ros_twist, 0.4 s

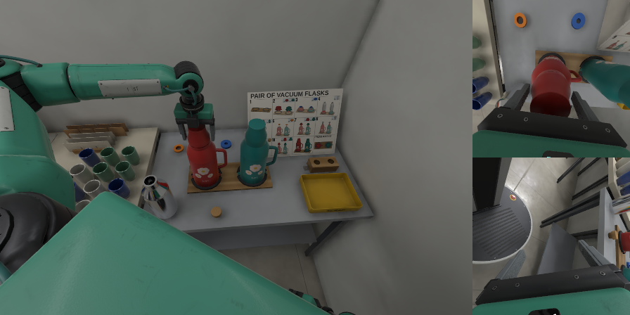R 218 -59 -6, -5 73 -68, 32 65 69, 110. L 503 375 259, -1 1 -100, 43 -90 -1, 87. Base. Head 27 50. Camera 121 37 738, 57 29 -77, 45 -89 0

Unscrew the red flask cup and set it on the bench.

right_twist: {linear: {x: 0.000, y: 0.000, z: 0.000}, angular: {x: 0.00, y: 0.00, z: 0.00}}
right_gripper: {position: 0.110}
left_twist: {linear: {x: 0.000, y: 0.002, z: 0.000}, angular: {x: 0.00, y: 0.01, z: -0.34}}
left_gripper: {position: 0.047}
cmd_vel: {linear: {x: 0.000, y: 0.000}, angular: {z: 0.000}}
head: {pan: 0.00, tilt: 0.00}
